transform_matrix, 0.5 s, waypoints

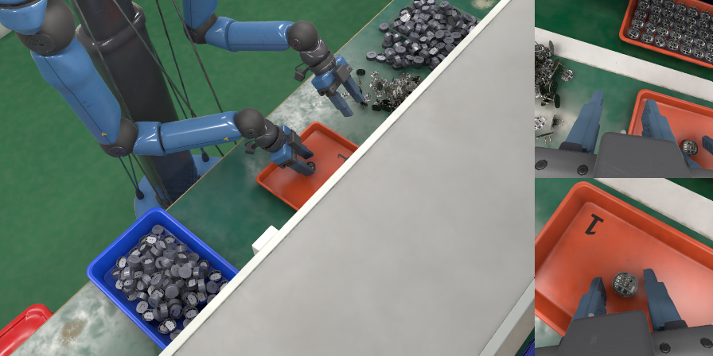R 414 126 32, 43 39 -81, 67 -74 0, 45. L 439 286 136, 64 7 -77, 12 -99 1, 47. Camera 1049 -528 1330, -44 35 -83, 74 67 -11
right matrix: 0.605 0.668 0.433 0.414 0.543 -0.744 0.390 0.126 0.583 -0.001 -0.813 0.032; gripper: 0.045
left matrix: 0.761 0.118 0.638 0.439 0.094 -0.993 0.072 0.286 0.642 0.005 -0.767 0.136; gripper: 0.047

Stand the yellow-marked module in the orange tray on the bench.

right matrix: 0.602 0.668 0.437 0.384 0.546 -0.744 0.385 0.100 0.582 0.007 -0.813 0.109; gripper: 0.060
left matrix: 0.760 0.118 0.639 0.438 0.094 -0.993 0.072 0.286 0.643 0.005 -0.766 0.136
